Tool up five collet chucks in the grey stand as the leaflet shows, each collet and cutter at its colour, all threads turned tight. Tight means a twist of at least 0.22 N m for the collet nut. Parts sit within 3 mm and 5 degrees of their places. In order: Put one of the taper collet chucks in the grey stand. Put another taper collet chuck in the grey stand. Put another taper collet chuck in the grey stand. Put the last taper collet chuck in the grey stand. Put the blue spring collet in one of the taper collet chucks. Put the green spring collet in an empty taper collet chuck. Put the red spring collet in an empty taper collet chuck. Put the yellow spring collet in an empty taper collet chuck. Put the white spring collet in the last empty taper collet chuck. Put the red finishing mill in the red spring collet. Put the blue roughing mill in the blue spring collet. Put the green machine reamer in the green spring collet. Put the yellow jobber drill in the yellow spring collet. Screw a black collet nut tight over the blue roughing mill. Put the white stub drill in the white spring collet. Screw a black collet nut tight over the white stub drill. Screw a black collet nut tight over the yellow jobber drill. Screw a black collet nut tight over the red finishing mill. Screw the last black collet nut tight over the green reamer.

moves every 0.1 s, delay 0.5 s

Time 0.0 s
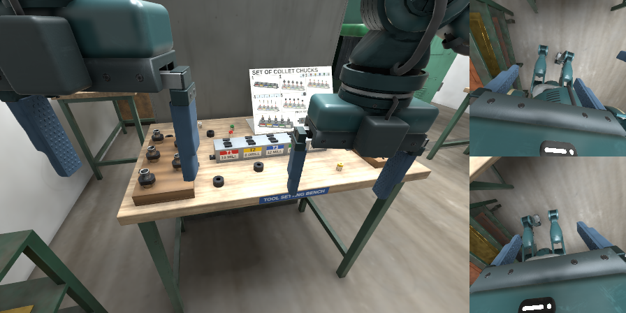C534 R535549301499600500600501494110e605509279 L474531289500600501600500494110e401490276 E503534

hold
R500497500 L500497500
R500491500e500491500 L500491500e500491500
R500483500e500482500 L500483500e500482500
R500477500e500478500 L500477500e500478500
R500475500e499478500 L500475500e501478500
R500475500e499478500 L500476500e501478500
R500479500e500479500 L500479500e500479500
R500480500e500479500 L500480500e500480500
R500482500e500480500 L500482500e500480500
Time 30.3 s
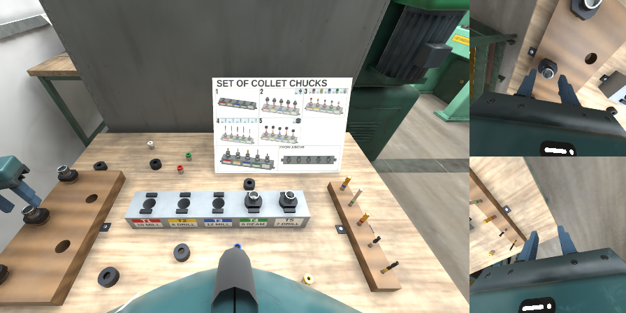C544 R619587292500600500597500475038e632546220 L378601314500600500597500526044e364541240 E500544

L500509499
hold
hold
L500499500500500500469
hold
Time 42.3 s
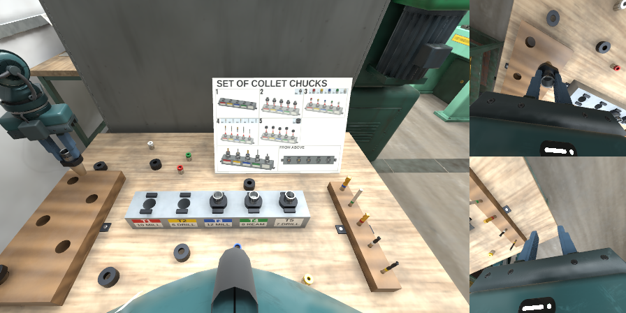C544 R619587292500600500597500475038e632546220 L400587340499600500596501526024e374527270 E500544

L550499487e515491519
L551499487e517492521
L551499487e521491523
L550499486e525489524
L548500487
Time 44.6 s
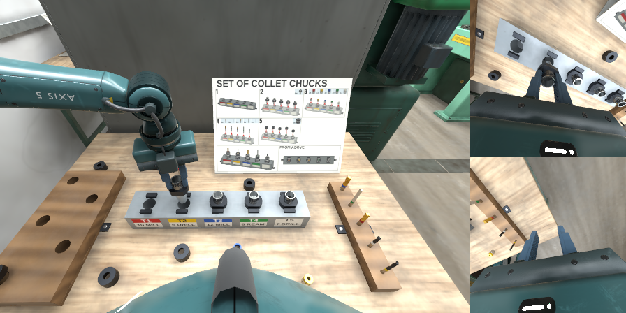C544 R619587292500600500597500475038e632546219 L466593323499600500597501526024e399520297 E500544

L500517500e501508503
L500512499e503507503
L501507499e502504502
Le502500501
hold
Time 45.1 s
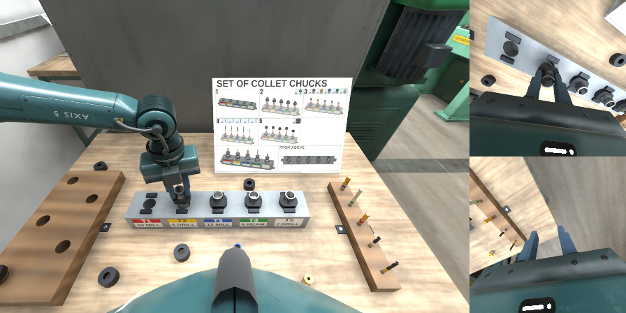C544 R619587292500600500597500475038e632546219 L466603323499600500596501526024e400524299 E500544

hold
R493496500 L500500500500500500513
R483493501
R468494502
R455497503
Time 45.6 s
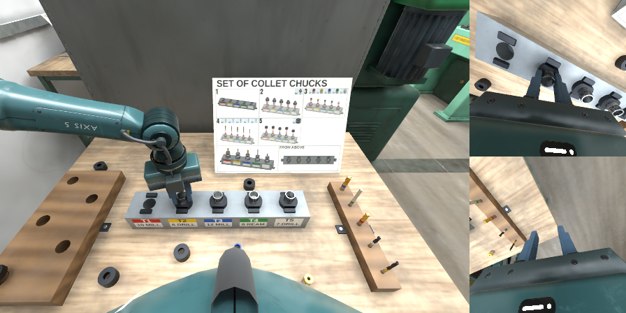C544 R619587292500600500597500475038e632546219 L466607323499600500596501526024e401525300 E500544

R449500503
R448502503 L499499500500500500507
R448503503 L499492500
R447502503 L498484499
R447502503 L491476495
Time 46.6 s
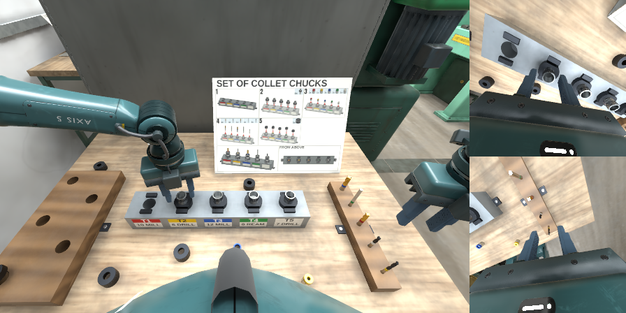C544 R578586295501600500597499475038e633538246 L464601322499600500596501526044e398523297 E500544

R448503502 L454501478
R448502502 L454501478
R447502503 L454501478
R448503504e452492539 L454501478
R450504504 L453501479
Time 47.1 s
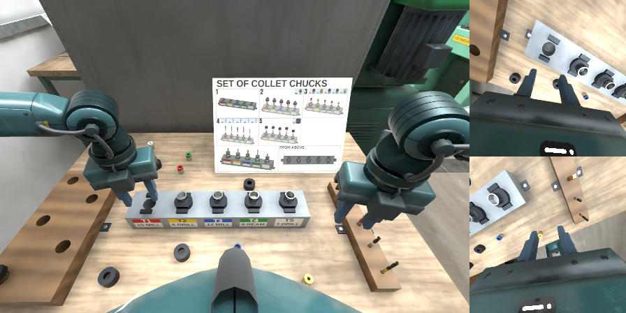C544 R549588297501600500597499475038e621528277 L443595312500600500597500526044e378524277 E500544

R454506503 L453501479
R464509503 L453501478
R477510502 L453500478
R489508501 L454500478e508528452
R497506501 L454501479
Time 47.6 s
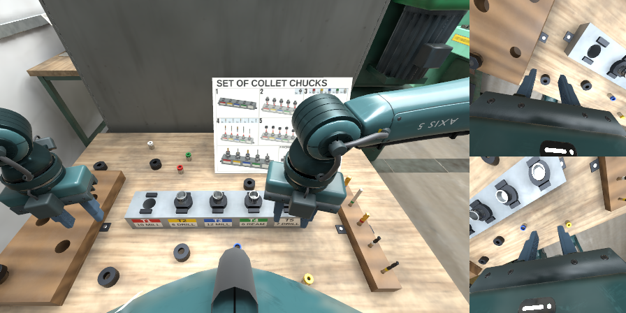C544 R521589299501600500597499475038e594524301 L417596300500600500597500526044e365537246 E500544

L455503480e511512464
R500502500 L457504481e510500469
R500501500 L467506486e507496478
L479508491
L490508496
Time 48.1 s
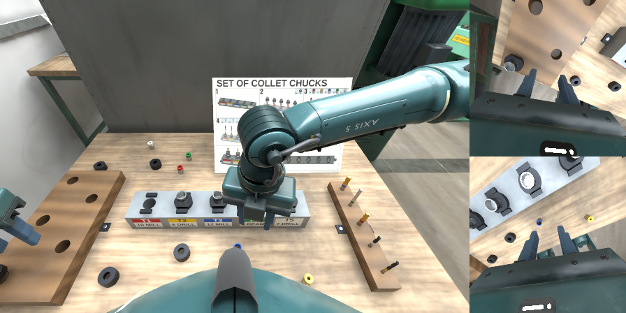C544 R509594300500600500597500475038e582526307 L392596288501600500597499526044e367553218 E500544

L496505499
L499503500
L500502500
hold
hold
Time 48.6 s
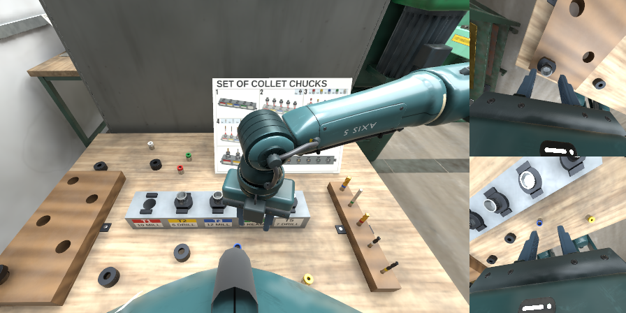C544 R509595300500600500597500475038e582527307 L378600281500600500597500526044e371554207 E500544

hold
R498498499 L501508500
R495499498 L501515500
R489511497 L501517500
R483526495 L500515500500500500469
R483536495 L500509500
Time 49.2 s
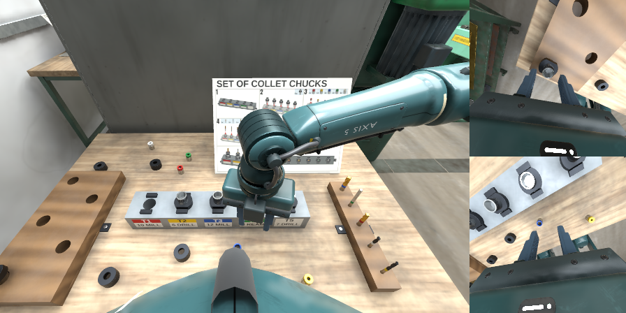C544 R509595300500600500597500475038e582527307 L377601281500600500597500526044e371553207 E500544

R487540496e482519507
R493534497 Le501505501
R498524498
R500515500
R500508500
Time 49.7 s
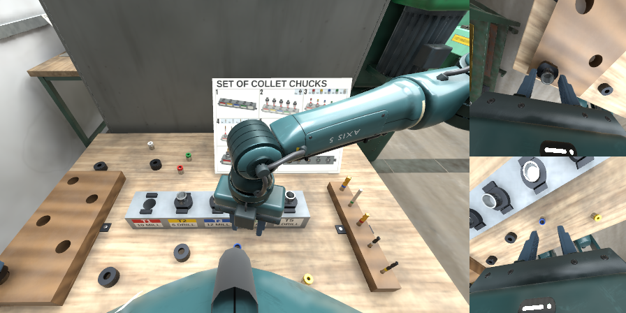C544 R503602298500600500597500475038e574532310 L378608281500600500596500526035e371552206 E500544

R500503500
hold
hold
hold
R500506501 L500492500
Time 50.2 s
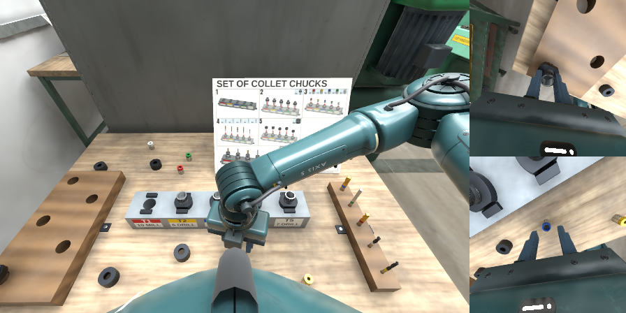C544 R501616297500600500597500475038e570538311 L378608281500600500597500526024e371554206 E500544

R500511501 L500481500
R500512501 L500468501
R500509501500500500470 L503459502e496492507
R500505500 L513462509e492487515
L525471516e490489527
L535483523
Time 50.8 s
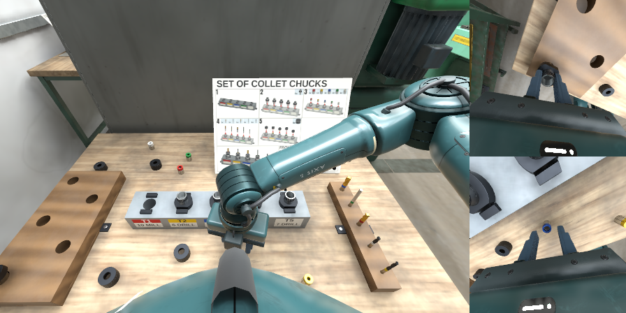C544 R501618297500600500597500475038e570540311 L378606281500600500597500526024e371553206 E500544

L541492526
L543497527
L543499527
L544500527
L543500527
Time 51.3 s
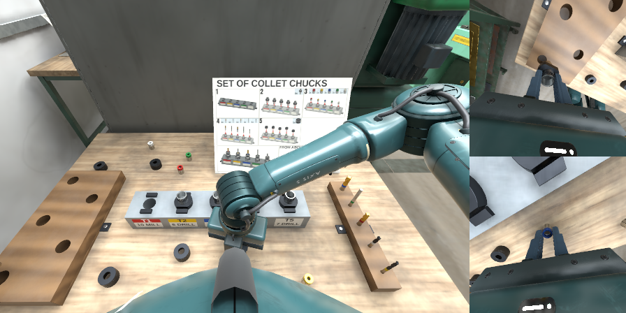C544 R501621297500600500597499475018e570541311 L385589286500600500597500526024e367548217 E500544

L543500528
L543499528
L543499528
L543499528e521484552
L541501527e523486547
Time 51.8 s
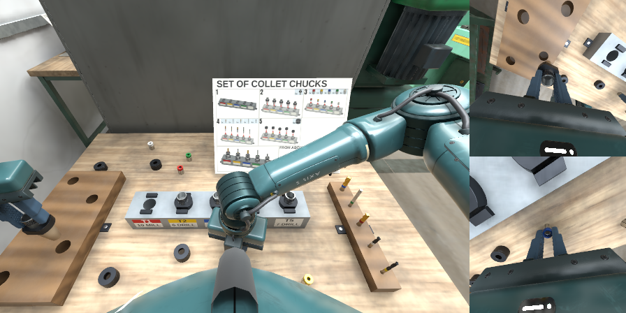C544 R501622297500600500597499475017e570542311 L409588301499600499597501526024e365539244 E500544

L537502525e524490541
L529504519
L519505512
L509505506
L502504502
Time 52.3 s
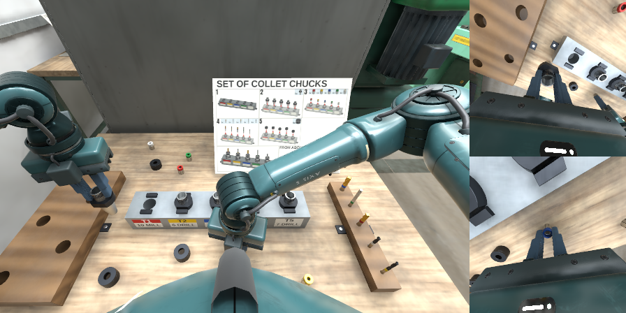C544 R501621297500600500597499475017e570541311 L432588315499600499597501526024e374530273 E500544

hold
L500500500
hold
L500499500
hold
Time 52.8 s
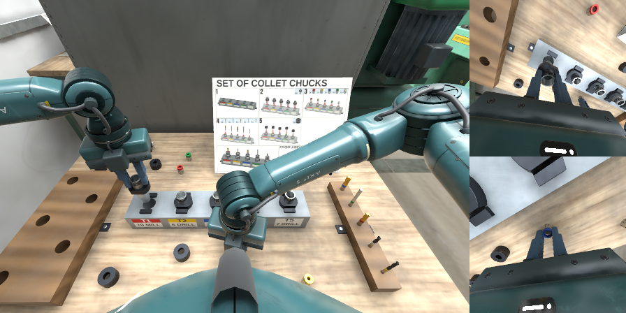C544 R501621297500600500597499475017e570541311 L444591323499600500596501526024e381530283 E500544

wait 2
L500502500
L500506499499500500500
L500511499
L500515500
L500518500
L500520499
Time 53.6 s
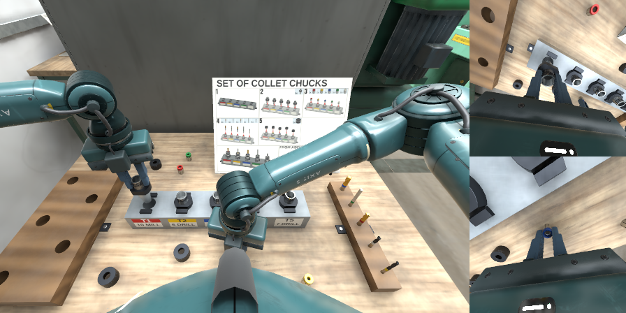C544 R501621297500600500597499475017e570541311 L444592323499600500597501526024e381530283 E500544

L500519500
L500517500
L500511500
L500506500
L500502500
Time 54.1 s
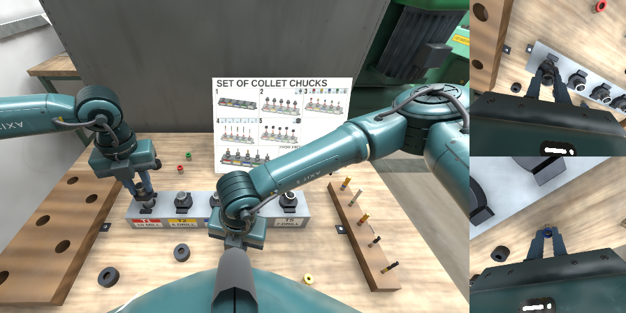C544 R501621297500600500597499475017e570541311 L444600323499600499597501526024e381534284 E500544

hold
hold
L500502500499500500513
hold
hold
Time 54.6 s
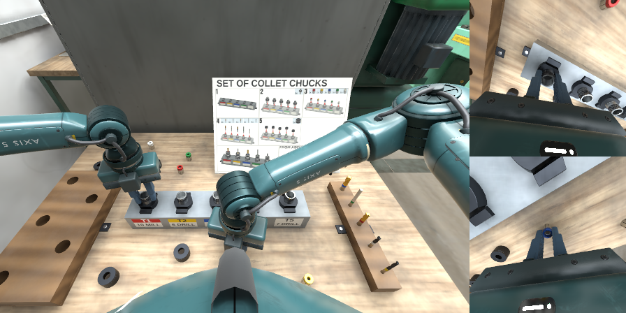C544 R501621298500600500597500475017e570541312 L444607323500600499597501526024e382536284 E500544

hold
L500495500
L501487500
R500495500 L503481509e503489503
R500486500 L505481523
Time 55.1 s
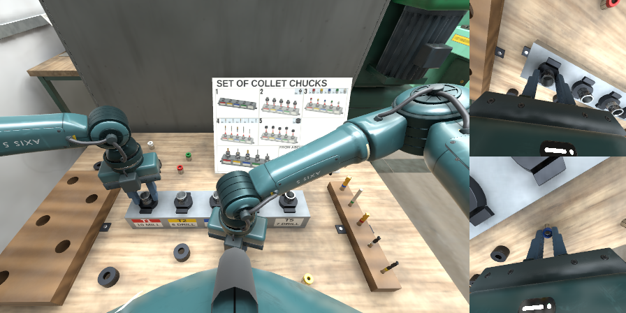C544 R501621297500600499597499475017e570541311 L444607323500600499597501526037e382536284 E500544

R499473503 L509488536
R497460508 L513500545
R492456517500500500500 L514508550501499500500
R486461529 L513512552
R481468538 L513513552
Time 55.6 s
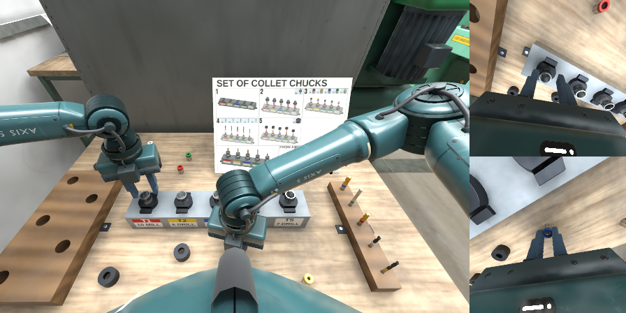C544 R501618297500600500597500475017e570540311 L445600328500600499597501526037e384533287 E500544

R480474542 L514514551
R482483538501500500500 L514515550
R486494529 L513518548
R491503518 L510520540
R497506508 L506521526502500501500
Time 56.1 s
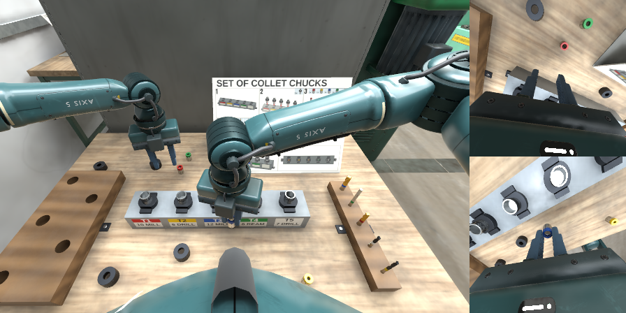C544 R495597309500600499597500475017e569529311 L452603354500600498596501527037e401536301 E500544

R500505502 L503518514
R500503500 L501512506
L500507502
hold
L500501500
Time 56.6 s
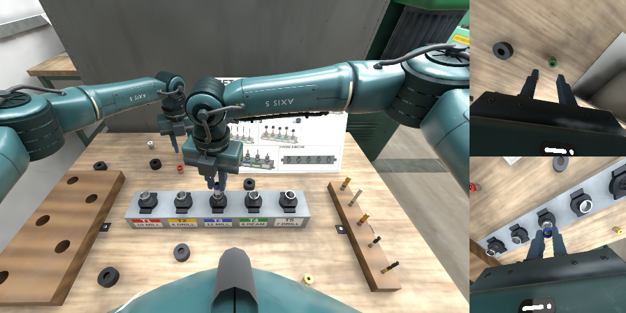C544 R489594322500600499597500475017e562530311 L458613376500600499596501527037e424545311 E500544

hold
hold
R500503499 L500506501
R500506499499500500500 L500511501
R500508499 L501513500
R500508500 L500510500
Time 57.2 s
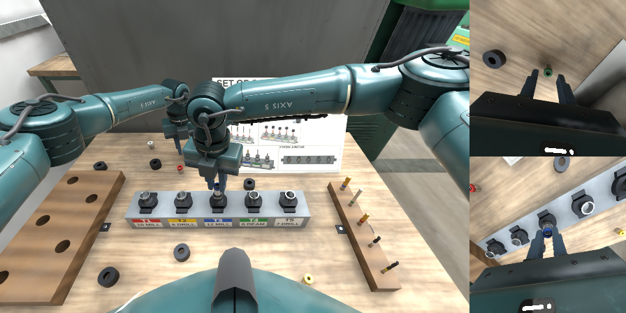C544 R489595322500600500597500475017e562530312 L459616378499600500596501527037e427547311 E500544

R500505500 L500505500
L500502500
hold
L500500500500500500472
hold
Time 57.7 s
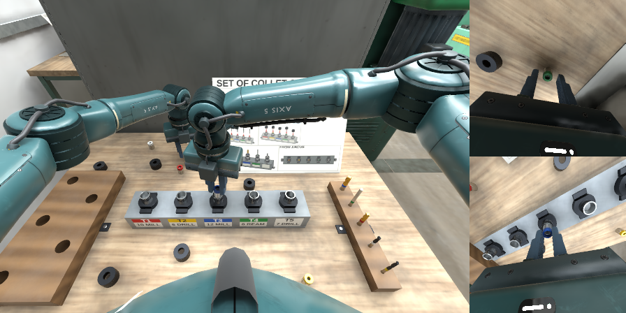C544 R489598322500600499597500475017e562532312 L459621378499600500596501527037e429550311 E500544

hold
hold
hold
hold
hold
hold
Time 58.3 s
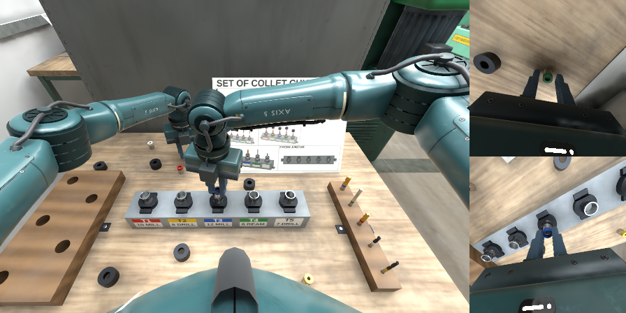C544 R489599322500600499597500475017e562532312 L459621378499600500596501527023e429550311 E500544

R500504500
R500508500
R500508500e500500500
R500506500
R500503500
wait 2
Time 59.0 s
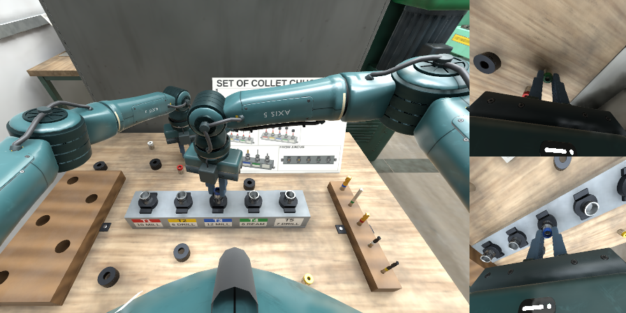C544 R489600322500600499597500475017e562533312 L459621378499600500596501527018e429550311 E500544

R500502500500500500513
hold
hold
hold
R500496499500500500520
R500487499
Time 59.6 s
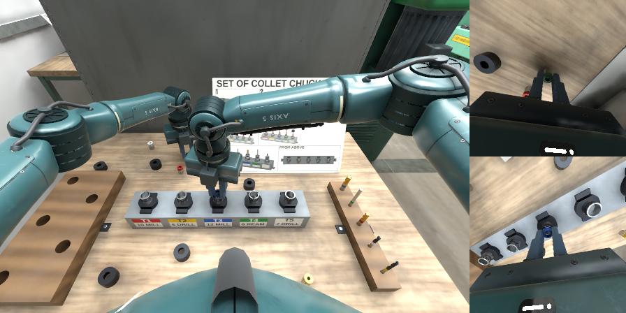C544 R489601322500600499597500475017e561533312 L459622378499600500596501527018e429550311 E500544

R501475500 L500495500
R504463500 L500486500
R515461498 L502475498
R530468496 L506465494
R542477494 L515464485e487474499
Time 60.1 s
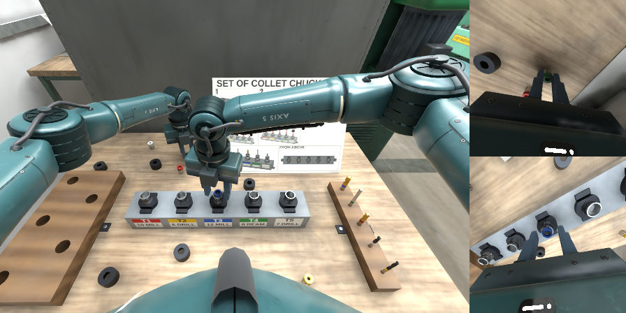C544 R489598322500600499597500475050e562532312 L459621378499600500596501527018e429550311 E500544

R549485493 L525471474
R551490492 L532479466
R551492492 L535486463
R552493492e547498475 L536489462
R552493492e546498471 L537491462499500499500
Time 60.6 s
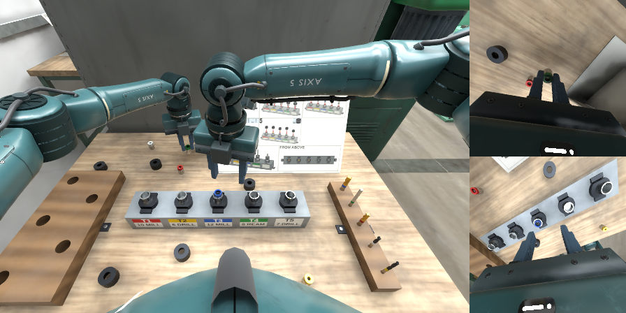C544 R501582320500600499597500475050e575523308 L462608375499600501596501527018e424541311 E500544

R552492493 L537490462
R552492493 L536491462
R552492493 L537491462
R551493492 L537490462
R551492492 L536491463500500500500
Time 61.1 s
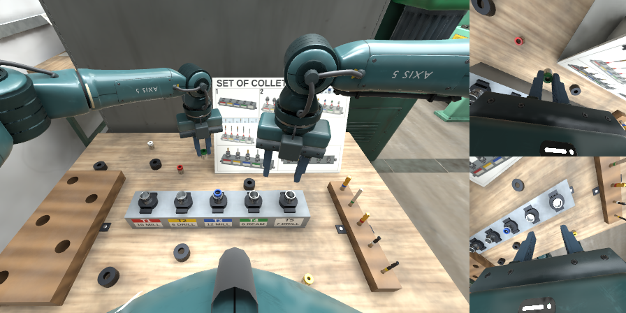C544 R529577316500600500597500475050e601522296 L481600355499600500596501527018e422534310 E500544

R552492493 L535492464
R552493493 L530495468
R551493493 L522499476
R548494494 L514503485
R543497495 L506505494
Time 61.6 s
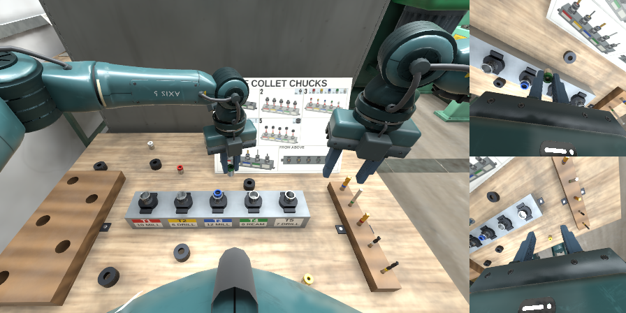C544 R557573312500600500597500475050e622527274 L501595334499600500596501527018e430530311 E500544

R532501497 L502505498
R517505498
R506506499 L499501501
R502504500 L499500501
hold
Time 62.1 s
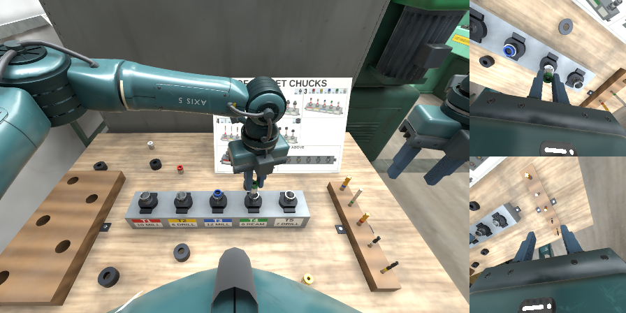C544 R584570308500600500597500475050e631534253 L511595323499600500596501527018e438529312 E500544

hold
hold
L500504500
L500508500499500500500
L500512500
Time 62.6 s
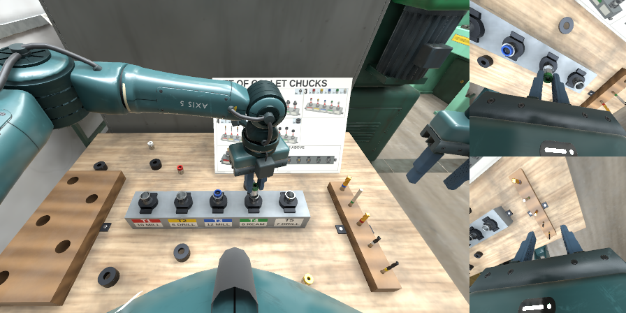C544 R589572307500600500597500475050e632535249 L511596323499600500596500527018e438529312 E500544

L500514500
L500512499
L500508500
L500504500
hold
hold
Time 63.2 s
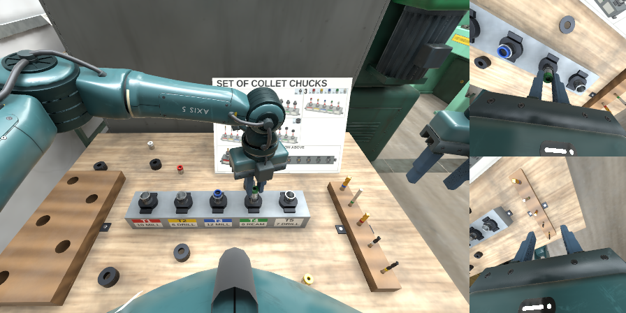C544 R589572307500600500597500475050e632535249 L511600323499600499596501527018e438532313 E500544

L500502499500500500513
hold
hold
hold
L499495501500500500507
L497486502
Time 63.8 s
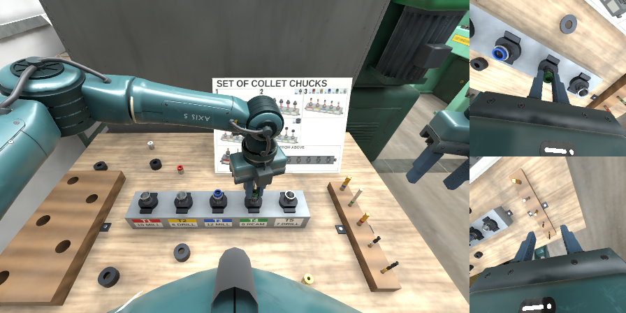C544 R589572307500600500597500475050e632535249 L511602323499600500596501527021e438533313 E500544

L489483508
L476485518
L465493525
L459502528
L457509530e470503494
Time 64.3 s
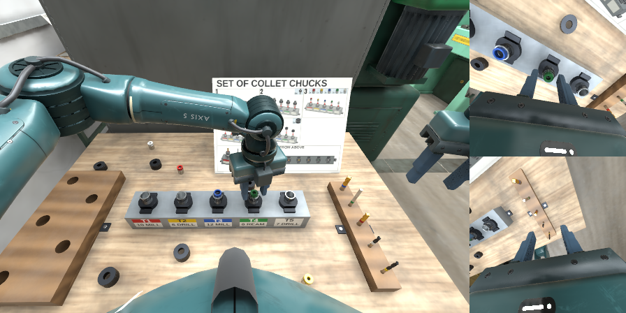C544 R589572307500600500597500475050e632535249 L510599323500600500596500527038e438532313 E500544

L457511530
L457511530500499500500
L456512530
L457512530
L458512530
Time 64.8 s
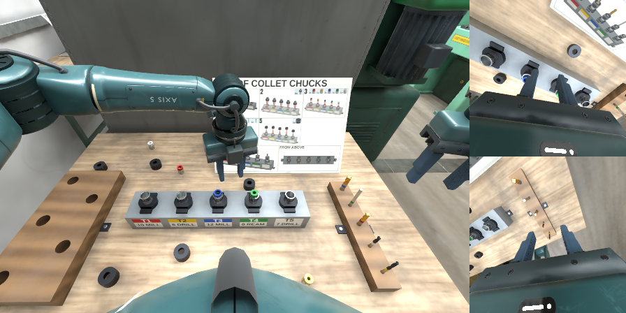C544 R589572307500600500597500475050e633535249 L492598336500600500596500527038e423531310 E500544

L458514530
L461519527
L469522522
L481523514
L491518506
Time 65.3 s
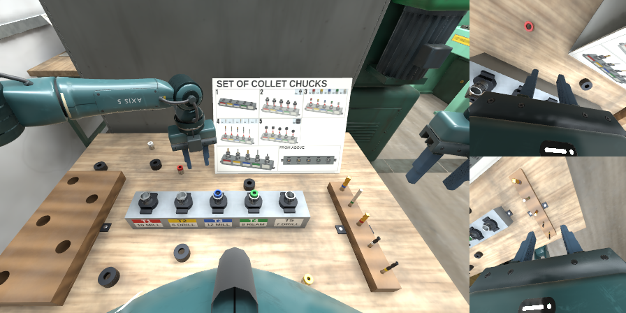C544 R589572307500600500597500475050e632535249 L469604353500600499596500528038e411536307 E500544

L497512502
L500506501
hold
L500501500
hold
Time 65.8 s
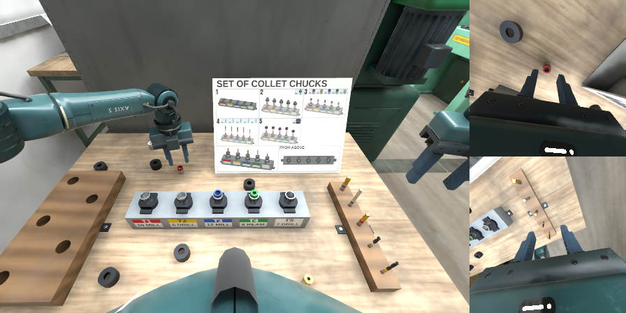C544 R589572307500600500597500475050e632535249 L455615363500600499596500528038e409543306 E500544

hold
hold
L500505499
L500510499
L500512499
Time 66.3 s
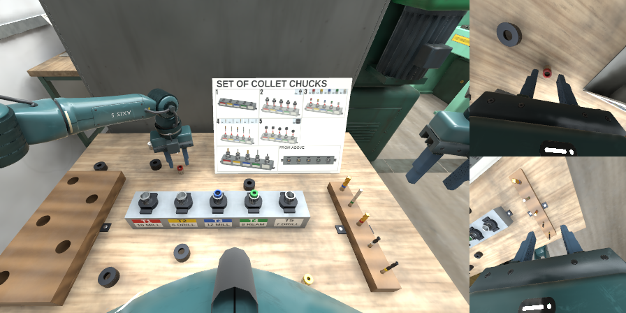C544 R589572307500600500597500475050e632535249 L454617363500600500596500528038e410544306 E500544

L500510500
hold
hold
L500500500500500500471
hold
hold
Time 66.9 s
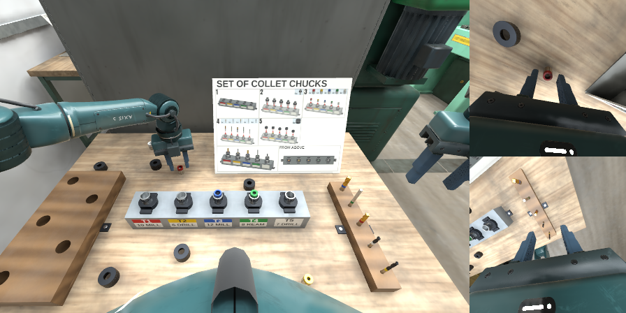C544 R589572307500600500597500475050e632535249 L454621363500600499596500528038e410546306 E500544

hold
hold
hold
L500498500
L500491500
